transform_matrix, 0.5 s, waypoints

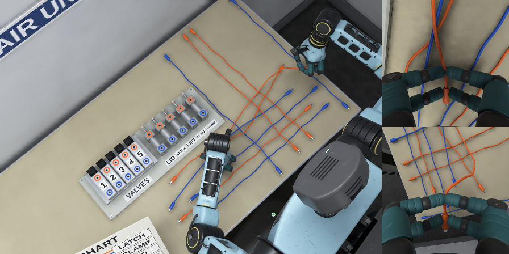R 352 -427 189, -3 31 -95, 89 -43 -17, 0, tips 19 -6 108, 19 6 108, -19 10 107, -19 -10 108. L 406 -30 7, 0 -2 -100, -97 -22 0, 0, tips 19 8 108, 19 -8 108, -19 -10 108, -19 12 108. Base. Camera 133 336 1703, 24 -22 -94, -77 -64 -4
right matrix: 0.463 0.886 -0.032 0.352 0.847 -0.432 0.309 -0.427 0.260 -0.170 -0.950 0.189; gripper: 0.000; thumb: 0.019 -0.006 0.108; index: 0.019 0.006 0.108; middle: -0.019 0.010 0.107; ring: -0.019 -0.010 0.108
left matrix: 0.223 -0.975 0.004 0.406 -0.975 -0.223 -0.019 -0.030 0.020 0.000 -1.000 0.007; gripper: 0.000; thumb: 0.019 0.008 0.108; index: 0.019 -0.008 0.108; middle: -0.019 -0.010 0.108; ring: -0.019 0.012 0.108
base: 0.000 0.000 0.000

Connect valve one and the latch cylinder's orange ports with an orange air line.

right matrix: 0.463 0.886 -0.032 0.352 0.847 -0.432 0.309 -0.427 0.260 -0.170 -0.951 0.189; thumb: 0.019 0.006 0.097; index: 0.019 -0.011 0.091; middle: -0.019 -0.007 0.092; ring: -0.019 0.008 0.091
left matrix: 0.223 -0.975 0.004 0.406 -0.975 -0.223 -0.019 -0.030 0.020 0.001 -1.000 0.016; gripper: 0.001; thumb: 0.019 -0.005 0.097; index: 0.019 0.010 0.091; middle: -0.019 0.008 0.092; ring: -0.019 -0.006 0.092
